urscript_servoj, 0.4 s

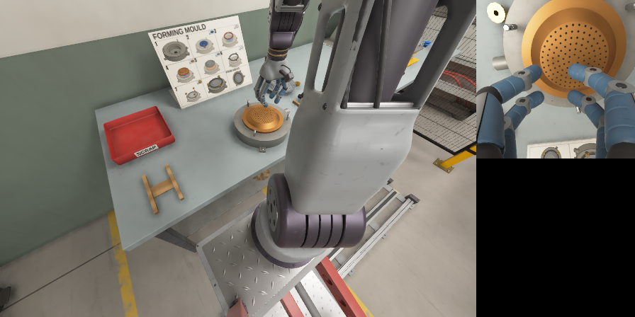R joints 33 16 119 0 45 -116, 672 -243 120, 0 0 -100, 13 99 0, 30, tips 18 -23 147, 18 23 147, -18 23 147, -18 -23 146. Torso joints 380. Base. Camera 284 151 490, 48 -31 -82, -54 -84 0
servoj([0.5719, 0.2750, 2.0741, 0.0035, 0.7914, -2.0168])
rq_move(195)
set_thumb([0.018, -0.023, 0.147])
set_index([0.018, 0.023, 0.147])
set_middle([-0.018, 0.023, 0.147])
set_ring([-0.018, -0.023, 0.146])
set_torso([0.380])
set_base([0.000, 0.000, 0.0000])

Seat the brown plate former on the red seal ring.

servoj([0.6130, 0.3402, 1.9902, 0.0069, 0.8091, -2.3394])
set_base([0.000, 0.000, -0.0001])
